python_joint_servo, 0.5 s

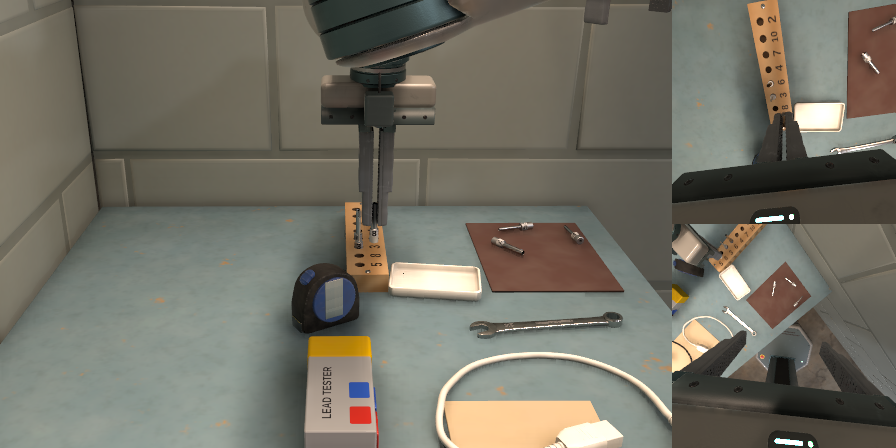R joints 135 -4 -128 115 -50 44 -95, 438 62 326, 0 0 -100, 0 -100 0, 128. L joints 63 46 -79 96 70 -84 8, 605 298 84, 1 0 -100, -66 -76 -1, 7. Torso joints 835. Camera -26 910 445, 69 -60 -39, -66 -75 0
right.servo_j([2.355, -0.071, -2.231, 2.003, -0.880, 0.759, -1.657])
right.gripper.move(0.128)
left.servo_j([1.107, 0.809, -1.375, 1.682, 1.229, -1.459, 0.146])
left.gripper.move(0.007)
torso.move(0.835)

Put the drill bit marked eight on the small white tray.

right.servo_j([2.354, -0.071, -2.231, 2.002, -0.879, 0.760, -1.658])
left.servo_j([1.028, 0.834, -1.401, 1.888, 1.150, -1.459, 0.331])
left.gripper.move(0.000)
